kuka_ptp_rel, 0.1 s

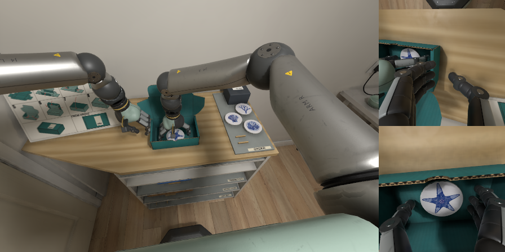R joints 98 4 -117 78 -64 10 76, 576 -4 19, 6 1 -100, 2 100 1, 111, tips 0 -65 145, 23 71 145, 0 63 147, -23 62 147. L joints 109 34 -118 99 -58 16 65, 560 137 103, 3 -22 -98, 2 98 -22, 26, tips 0 23 145, 23 -21 147, 0 -21 147, -23 -21 147. Torso joints 727. Base. Head -8 50. Camera 132 -10 610, 63 -9 -77, -14 -99 0

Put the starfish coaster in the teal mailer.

R: PTP_REL {A1 0.17, A2 0.13, A3 0.12, A4 0.23, A5 -0.14, A6 0.03, A7 0.06}
R: GRIP(108.5)
L: GRIP(26.4)
